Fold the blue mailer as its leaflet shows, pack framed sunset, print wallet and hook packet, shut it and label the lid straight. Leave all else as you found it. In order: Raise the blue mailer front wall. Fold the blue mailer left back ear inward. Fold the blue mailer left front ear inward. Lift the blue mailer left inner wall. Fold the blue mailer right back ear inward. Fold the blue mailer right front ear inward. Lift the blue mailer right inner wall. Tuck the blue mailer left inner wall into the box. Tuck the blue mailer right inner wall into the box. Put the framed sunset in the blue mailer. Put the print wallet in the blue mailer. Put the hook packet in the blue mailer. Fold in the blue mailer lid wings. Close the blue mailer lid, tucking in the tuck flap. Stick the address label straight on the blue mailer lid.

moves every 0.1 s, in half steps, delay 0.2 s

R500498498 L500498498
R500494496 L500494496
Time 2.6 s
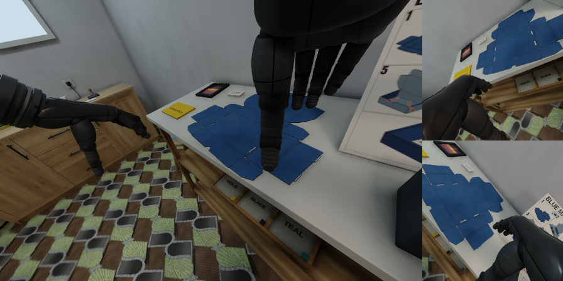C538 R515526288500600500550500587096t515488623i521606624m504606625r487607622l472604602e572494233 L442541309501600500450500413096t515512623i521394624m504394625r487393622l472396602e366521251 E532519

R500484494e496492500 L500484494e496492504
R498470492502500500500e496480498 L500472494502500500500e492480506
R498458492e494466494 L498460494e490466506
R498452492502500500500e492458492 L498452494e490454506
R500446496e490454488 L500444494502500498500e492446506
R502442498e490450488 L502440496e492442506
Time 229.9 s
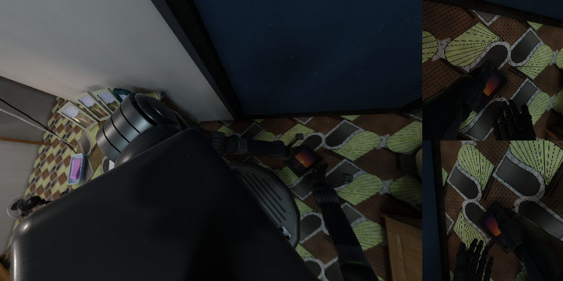C564 R540712266459542581557581486029t555604574i527643597m505653602r482645597l460623585e543619174 L541713266567546441501421439029t556396574i527357597m504347602r482355598l460377585e448622280 E555560

hold
hold
hold
hold
hold
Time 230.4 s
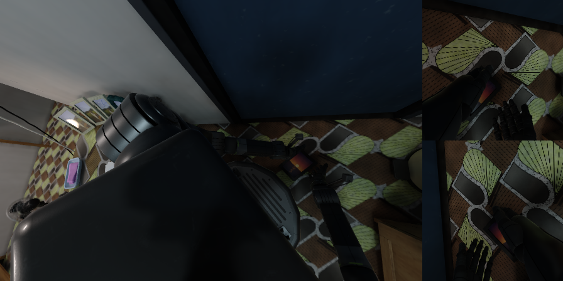C564 R540712266459543581557581486029t555604574i527643597m505653602r482645597l460623585e543619173 L540713266567546441501421439029t556396574i527357597m504347602r482355598l460377585e447622280 E555560

hold
R498506494e504516488 L492506500498500500500e490516508
R494516488502500502500e502518492 L486514502494500502500e492516514
R492524484 L480522504492500504500e496510520
R496518490504498502500 L486514506494500502500e508496520
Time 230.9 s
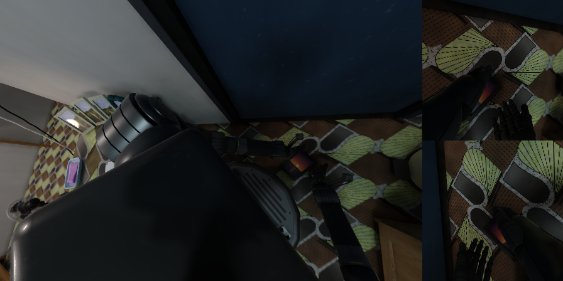C564 R539712266459542581557581486029t555604574i527643597m505653602r482645597l460623585e543619173 L540713266567545441501420440029t556396574i527357597m504347602r482355598l460377585e447622280 E555560

R492524486 L480520502494500502500e512494520
R492526486 L480522502492498502500e512496522
R494524486502498502500 L482522502492498502500
R494522484 L482520502494500504500
R494522486 L482520502494500504500
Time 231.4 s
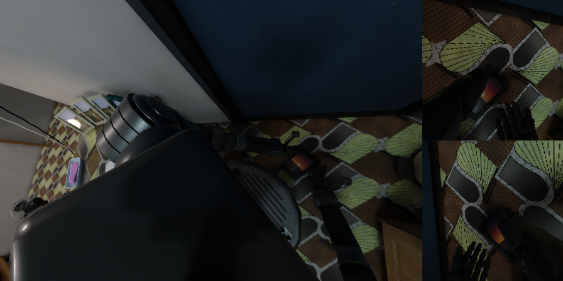C563 R536716262457540581555582488029t555604574i527643597m505653602r482645597l460623585e541619173 L534716266566543439503417445029t556396574i527357597m504347602r482355598l460377585e446621283 E555560

R492520488 L482518504494500504500
R496514490500500502500 L486512504
hold
hold
R498498500
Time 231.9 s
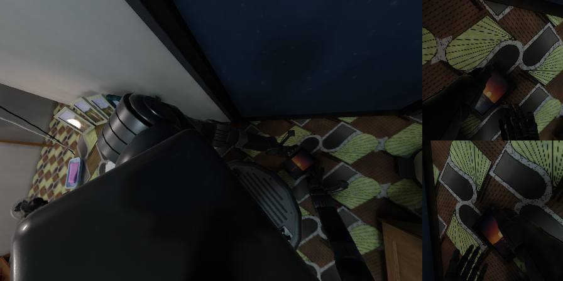C563 R535721259456539581554583489029t555604574i527643597m505653602r482645597l460623585e540620176 L530721266565542437506414449029t556396574i527357597m504347602r482355598l460377585e450620288 E555560

hold
hold
hold
L500498500
R498496500
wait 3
R500500500 L500500498
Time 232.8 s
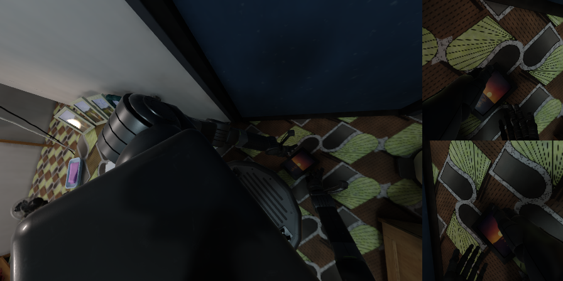C563 R534721259456539581554584489029t555604574i527643597m505653602r482645597l460623585e540620176 L530721266565542437506414449029t556396574i527357597m504347602r482355598l460377585e450620288 E555560

R500504500 L500502498
R498506502 L502504498
R496506502 L502506498
R496506502 L502506498
R498506502 L500506496
R498506502 L502506496
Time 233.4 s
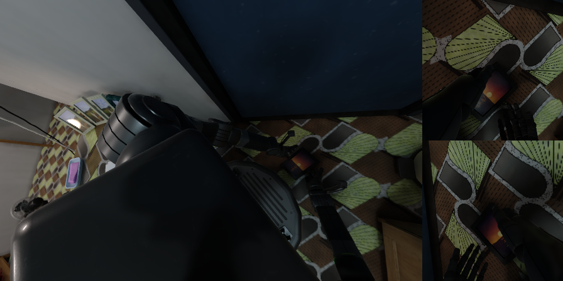C563 R534723259456539581554584489029t555604574i527643597m505653602r482645597l460623585e539620178 L530723266565542437506414449029t556396574i527357597m504347602r482355598l460377585e452620288 E555560

R498506502 L500506494
R498506500 L502506496
R498506500 L500506498
R496506500 L502506498
R496506502 L500506496
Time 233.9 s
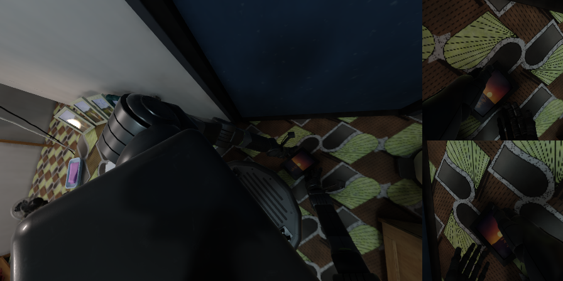C563 R534725259456539581554584489029t555604574i527643597m505653602r482645597l460623585e538620181 L531725265565542437506414449029t556396574i527357597m504347602r482355598l460377585e455620288 E555560

R498504502
L500500500
hold
L500498500
hold
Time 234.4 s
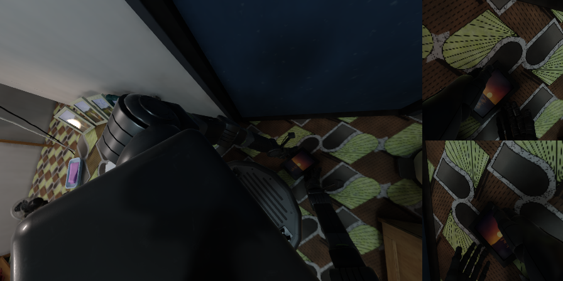C563 R533726260456539581554584489029t555604574i527643597m505653602r482645597l460623585e537620184 L531726265565542437506414449029t556396574i527357597m504347602r482355598l460377585e458619288 E555560

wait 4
L500496500
hold
hold
hold
R498500500
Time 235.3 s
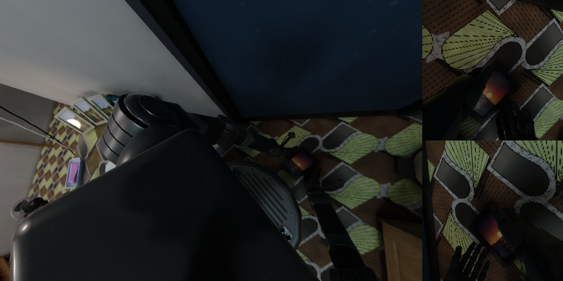C563 R533726260456539581554584489029t555604574i527643597m505653602r482645597l460623585e537620184 L531726265565542437506414449029t556396574i527357597m504347602r482355598l460377585e459619288 E555560

R498500502 L500498500e514496512
R496500504 L500500498e520494514
Le522494512
Le512498504
Le506498504
Le502500502
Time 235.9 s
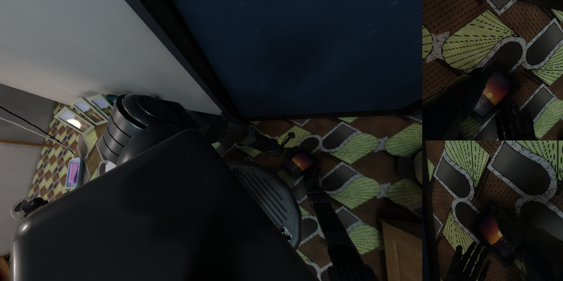C563 R533727260456539581554584489029t555604574i527643597m505653602r482645597l460623585e536621185 L531726265565542437506414449029t556396574i527357597m504347602r482355598l460377585e461619290 E555560

L500498500e500500502
hold
hold
hold
R496498502
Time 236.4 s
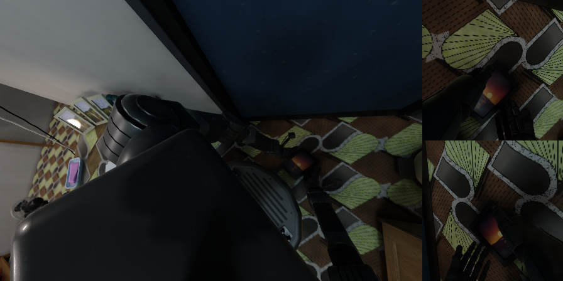C563 R533727260456539581554584489029t555604574i527643597m505653602r482645597l460623585e536621185 L531726265565542437506414449029t556396574i527357597m504347602r482355598l460377585e462618290 E555560

R494498506
R492498510
R492498510
R492496510
R492496508
R492498508m499500501
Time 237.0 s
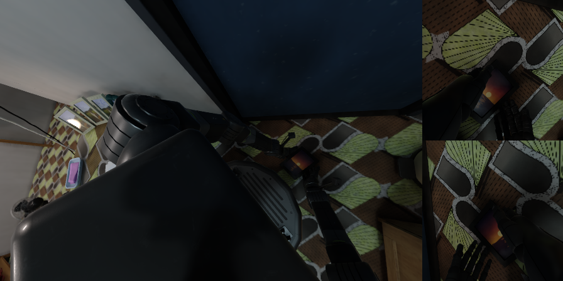C563 R532727261456539581554583489030t555604574i527643597m505654602r482645597l460623585e535621186 L531726265565542437506414449029t556396574i527357597m504347602r482355598l460377585e462618290 E555560

R492498510m499499501
R494498508502500500500 Lm500501501
Rm500499501 Lr501500500
R496496502m500497503r501498502 L500496498498500498500
Rm500497504 Lm500502502
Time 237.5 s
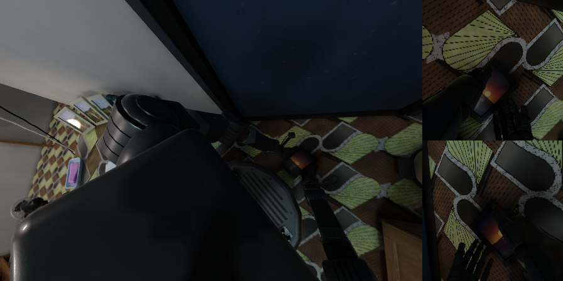C563 R531727263456540581555583489030t555604574i527643597m504655600r482646596l460623585e534621188 L531727265565543437506414449030t556396574i527357597m504346601r482355597l460377585e462618290 E555560

L500496498r500501501
Rm499497504r500498503 Lm500502502
R496496504 Lm500502503
R494496508m499497503
R494492508m499497504
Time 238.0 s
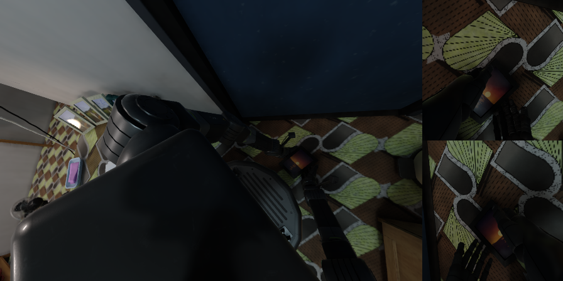C563 R530727263456540581555583489030t555604574i527643597m505655601r483645597l460623585e534621188 L531727266565543438507415448029t556396574i527357597m504347602r483355597l460377585e462619290 E555560

R494488508m499497503 Lm500499499
R496484506r500498502 Lm500498498
R496482508m500496504 Lm500498497
R492478512
R490476514m500496504r501498502 Lm493495496
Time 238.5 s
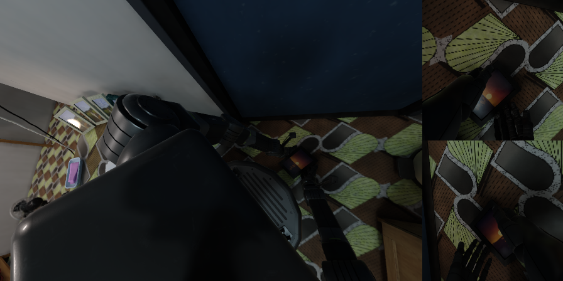C563 R531726264457540581555583488030t555604574i527643597m504654601r482645597l460623585e534621187 L531728266563547438509416446027t556396574i527357597m507351607r483355597l460377585e462619289 E555560

R502506498500500500500m501497502 L506496506496494498500m487494495r493499499
Rm501496503 Li494500501m478492495r484499500
Rm500498501 L525482538m472494497r479500502
R498506508m500499500 Li488502504m467501507r477505509
Rm502499499r500499502 Li480510519m465508521r478516528
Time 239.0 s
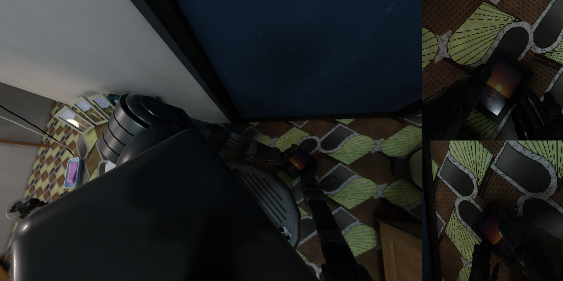C564 R533727264458542581556582487029t555604574i527643597m504652604r483644598l460623585e535622188 L526735256546558433504423436034t556396574i539353590m530342590r500347584l460377585e466622280 E555560

Rm501500498 L456506505506548492500i474511522m463511527r478519532l501502503 B500500499
Rm501500498 L440504519i471514528m461515532r478522535l500502503
Rm499498499r499496504 Li468515529m459518535r477524535l500501501
Rr498496504 L514498504496486494500i465519532m456521535r475525532l500501501 B500500501
Rm497500498r497497503 Li463520533m455524537r473528533
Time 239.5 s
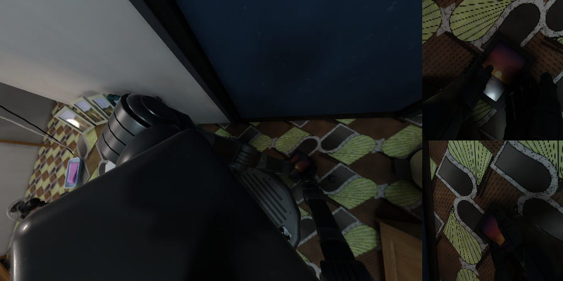C564 R532728264458543580556581486029t555604574i527643597m507652601r484646596l460623585e534622188 L528736245545564437523424439041t556396574i551346573m529333572r495342576l460376584e473620268 E555560

Rm497502499r496497503 Li461523533m455526537r475529531
Rm495499503r493492510 L445518533500510502500i480529531m476534535r498522520
Rm495498504r493490513 L440518525i489528527m483534531r507519518
Rm494497504r493489515 Li491525520m490527522r506513511
Rm494497504r491487516 L514496486490494494500i495519513m494521513r507501503
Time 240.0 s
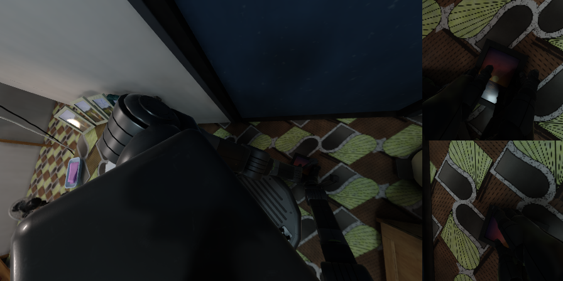C564 R534728263459546579559579485031t555604574i527643597m508656596r488653586l460623585e533622187 L535734242545570445532429437033t556396574i519353592m493343596r465363602l458379587e483616261 E555560

Rm494497505r492487516 Li499515511m497517512r507492496
Rm494497505r492486516 Li502505504m501507505r508487491
R494496502502500504500m495498504r491487514 L500496488496504498500i511484490m506507506r508487490
Rm496498503r492486514 Li512481486m505502502r507490492
R488498502m498500501r494486513 Li509485488m506500501r505494494
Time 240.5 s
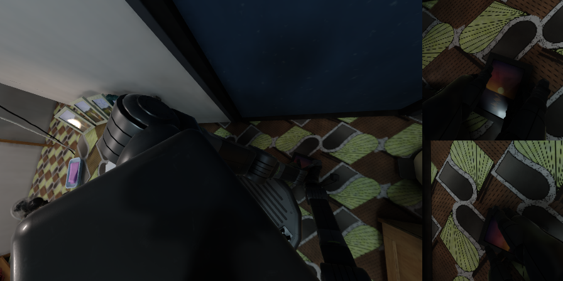C563 R534727262459548578561578484028t555604574i527643597m504651604r484648593l460623585e531622184 L532735246538579453535440428010t556396574i512378613m485364616r474367609l460377585e485614258 E555560

Rm499502498r495486513 L506492498500502496500i506493493m506500501r503496496e504494498
Li503496496m508498500r503497496
Rm501503498r496488511 Lm509499500r503499499
R500498500500500500500m502503497r497490509 L500496500500500500500m509501502r503503504
Rm503502497 Lm510501502r503499498
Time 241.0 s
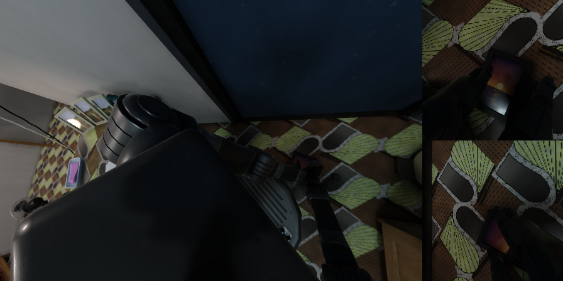C563 R535727262459548577562577485028t555604574i527643597m501650605r480642600l460623585e532621184 L531735246538579452535440428024t556396574i526357598m490356610r479354597l460377585e485614258 E555560

R496498500 L502496498m509500501r502500499
Rr499493506 Lm507500500
Rr499494505 Lm508500500r500500499
Rr500496503 Lm507500500r500496495
Rr500498502 Lm507501501r500495494
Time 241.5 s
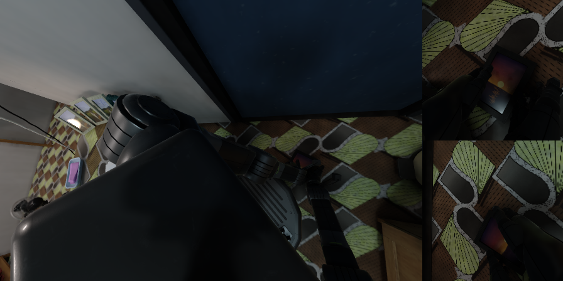C563 R536726262459549577563576484029t555604574i527643597m504653602r478637605l460623585e532621183 L531735246538580453536441428028t556396574i526356597m500350605r483360603l460377585e485614258 E555560

Rr500498501 L502496494m506501501r500495493
Rr501499501 L506496502500502496500r499496495
Rr502500500 L510496516500500494500m503501502e492506516
Rr502502499 L515494536500500494500e483510532
Rr502501499 L519494554500498492500m502502502r500501500e477514548
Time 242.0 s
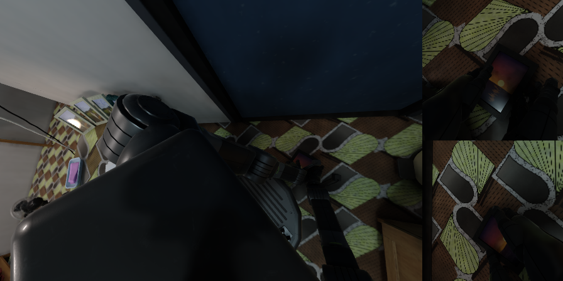C563 R535726262459549577562577484029t555604574i527643597m504653602r479639603l460623585e532621183 L532735246538580453536440428029t556396574i526356597m506347602r483358601l460377585e485614258 E555560

Rr502501499 L521490570500498492500m500501502e473514561
Rr502502497 L516486578500498490500m498499499e467514575
Rr501503496 L512480582500500490500m496498498r500495494e460510583
Rr500503497 L504474582498500492500e456506591
L495468576494502494500e452500595
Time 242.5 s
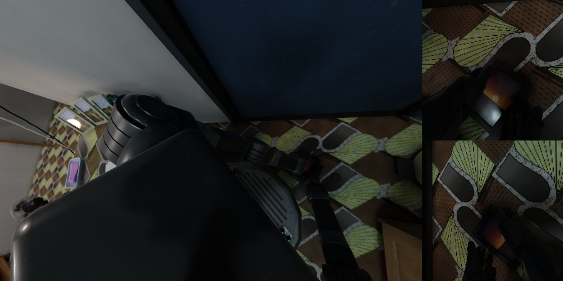C563 R535726262459548577562577485029t555604574i527643597m504653602r483642601l460623585e532621183 L537733259544577454533438428029t556396574i526356597m507348604r483361604l460377585e480617270 E555560

L485464568492504494500e448492597
L473460557492506496500e448486595
L461460545490506500500e448480589
L453458535488504502500e448476583
L447458525488504504500e451474575
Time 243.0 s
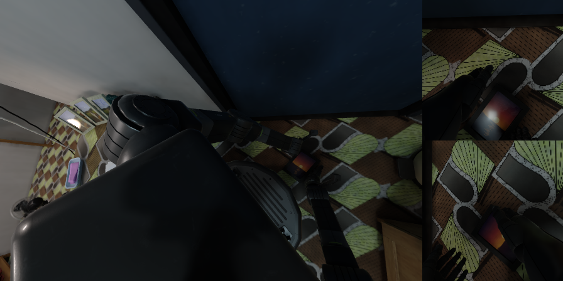C563 R535726262459548577562577485029t555604574i527643597m504653602r483645597l460623585e532621183 L536726277546573450528434430030t556396574i526356597m504347602r483358602l460377585e469616293 E555560

L448460517488506504500e457472565
L452466509490506506500e463474551
L462472505492504504500e473478537
L472480499494502504500
L484488500
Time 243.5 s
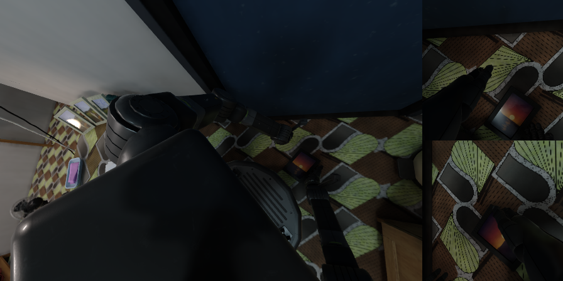C563 R535726262459548577562577485029t555604574i527643597m504653602r483645597l460623585e533621183 L524716283542570442528429435030t556396574i526356597m504346602r483358602l460377585e458610311 E555560

hold
hold
hold
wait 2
L500500500
hold
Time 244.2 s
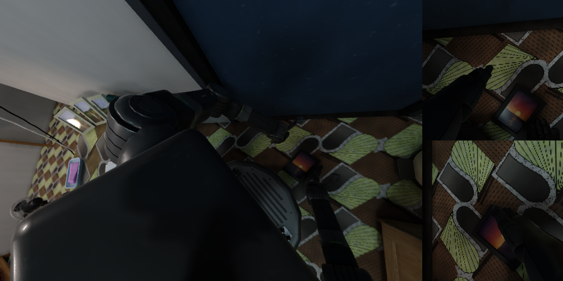C564 R535727262459548577562577484029t555604574i527643597m504653602r483645597l460623585e533621184 L520714283540569440529428437030t556396574i526356597m504346602r483358602l460377585e455608314 E555560

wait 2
R500492500
R500484500
R500478498
R500476496
R506468492
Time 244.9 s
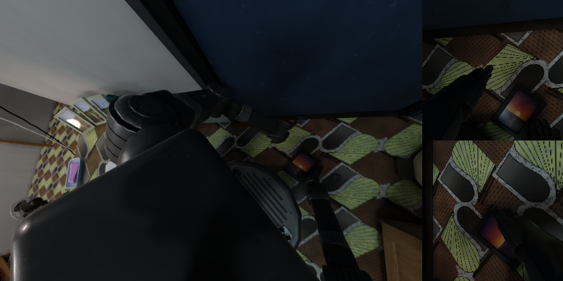C564 R535725262459548577561577484029t555604574i527643597m504653602r483645597l460623585e533621182 L520714283540569440529428437030t556396574i526356597m504346602r483358602l460377585e455608314 E555560

R510460484
R516452480
R514450478
R516450480
R514454480
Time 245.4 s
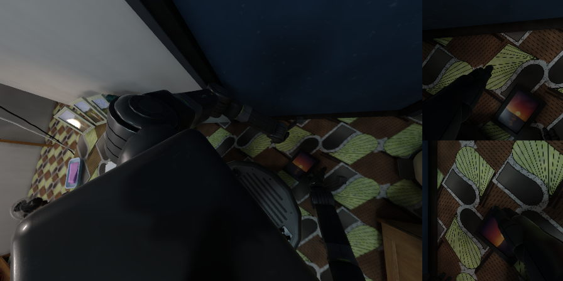C563 R537718259459549577562577484029t555604574i527643597m504653602r483645597l460623585e535620171 L520714283540569440529428437030t556396574i526356597m504346602r483358602l460377585e455608314 E555560

R508470488
hold
R500496500
hold
hold
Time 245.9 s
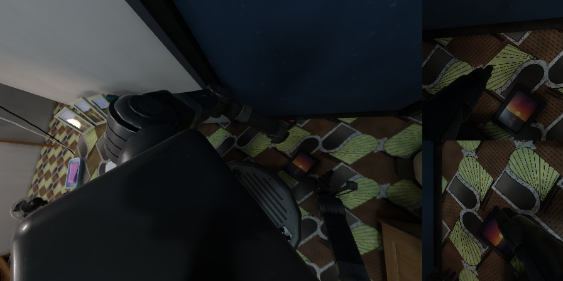C563 R539709256459548577562577484029t555604574i527643597m504653602r483645597l460623585e538618162 L520714283540569440529428437030t556396574i526356597m504346602r483358602l460377585e455608314 E555560

hold
hold
R502500500
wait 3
B499499501
B496491510
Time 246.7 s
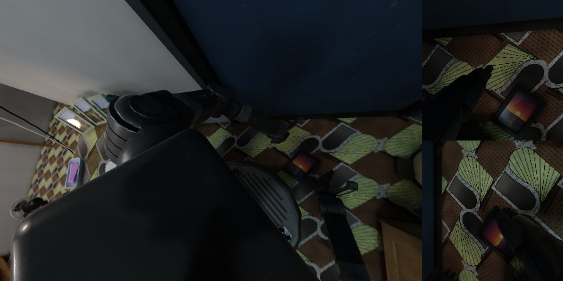C563 R540709256459548577561577484029t555604574i527643597m504653602r483645597l460623585e539618162 L520714283540569440529428437030t556396574i526356597m504346602r483358602l460377585e455608314 E555560

B490477526
L500496498500500500500 B485464542
B482458549
B483461545
B488474531
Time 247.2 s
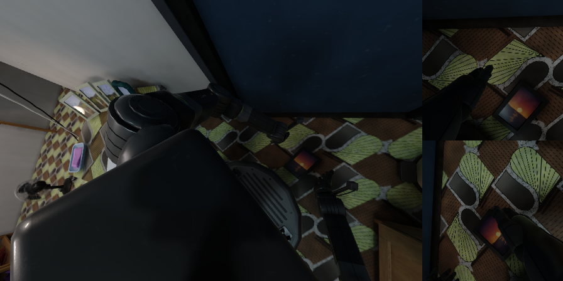C564 R540709256459548577562577485029t555604574i527643597m504653602r483645597l460623585e537618162 L520714283540569439529428437030t556396574i526356597m504346602r483358602l460377585e457608316 E555560

hold
hold
hold
hold
hold
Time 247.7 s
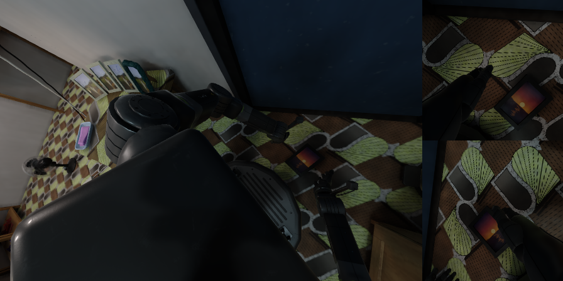C564 R540710256459548577561577484029t555604574i527643597m504653602r483645597l460623585e539618162 L520714283540568439529428437030t556396574i526356597m504346602r483358602l460377585e455608314 E555560

hold
hold
R498502496502504508500 L500498490494494494500
R496504494502508516500 L502500482486488488500
R496508492502510520500 L502500476482484484500
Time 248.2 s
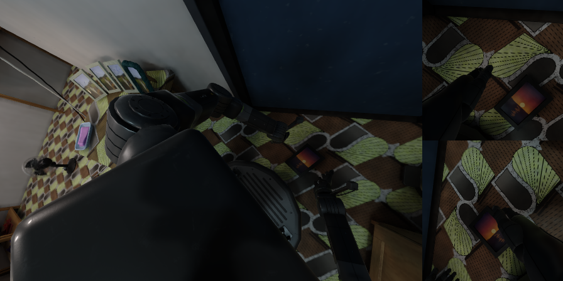C563 R540709256459548577561577484029t555604574i527643597m504653602r483645597l460623585e539618162 L520714283540568439529428437030t556396574i526356597m504346602r483358602l460377585e455608314 E555560

R494506492502508520500 L504500476482484482500
R494508490502508522500 L503500474482484482500
R494506492502510522500 L502502476482484484500
R496508492502510522500 L503502474482484484500
R494508492502508520500 L505500474482486482500
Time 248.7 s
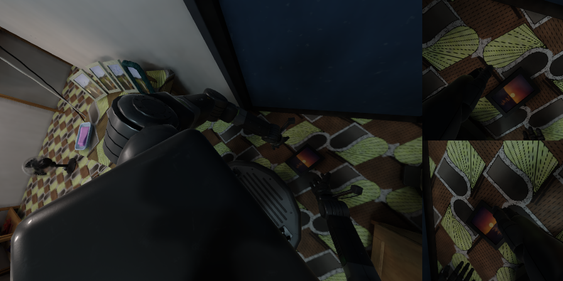C563 R538711254457539581546587482029t555604574i527643597m504653602r483645597l460623585e544617163 L522714277557553436525416452030t556396574i526356597m504346602r483358602l460377585e450610311 E555560

R496508492504508520500 L503500472482486482500
R492506492504508520500 L505500472482484484500
R494506492502510522500 L505500472482484484500
R496506492500510520500 L504500476484486484500
R498504494500506512500 L502500486490490490500
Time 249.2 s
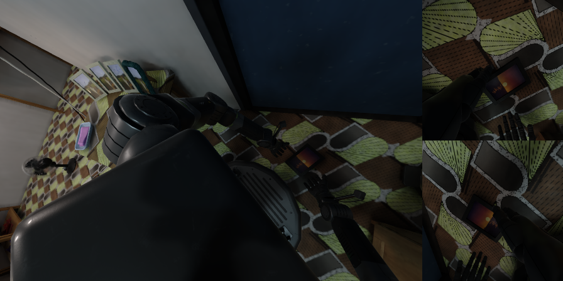C563 R537713253458530586529594482029t555604574i527643597m504653602r483645598l460623585e553614168 L523714271571534438518407469030t556396574i526356597m504346602r483358602l460377585e450612309 E555560

hold
hold
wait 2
R500498500
hold
hold
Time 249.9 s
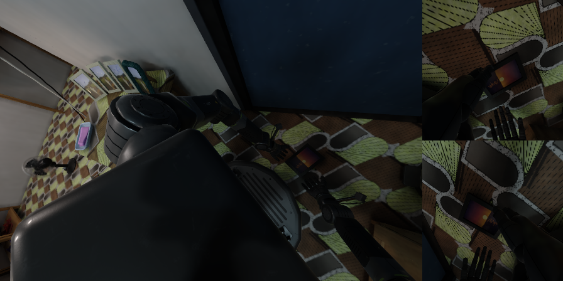C563 R537714252459526587521596481029t555604574i527643597m504653602r483645598l460623585e560612175 L524714268576526440514404476030t556396574i526356597m504346602r483358602l460377585e455611309 E555560

hold
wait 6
R494504500 L498504496
R492512500 L498512492
R488518500 L498518488
R490518500 L498518488
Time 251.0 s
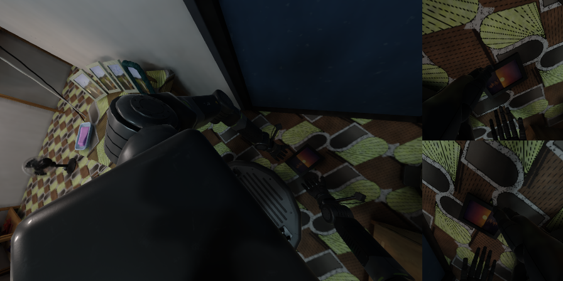C563 R536715252459526587521596481029t555604574i527643597m504653602r483645598l460623585e560612175 L523715268576526440514404476030t556396574i526356597m504346602r483358602l460377585e456611309 E555560

R488518500500500502500 L498518488
R490514500 L498516490
R494508500500500500500 L500510492
hold
hold
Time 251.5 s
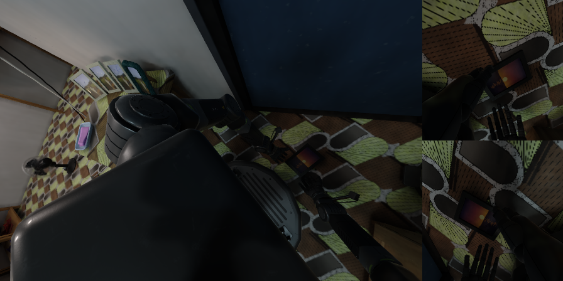C563 R534719252459526587520596481029t555604574i527643597m504653602r483645598l460623585e558613182 L523719265576526440514404476030t556396574i526356597m504346602r483358602l460377585e461613304 E555560

R500498500
hold
R500500500
R498502502 L500502498
R498504502 L500506498
R496506502 L502506496
R498506500 L500506498
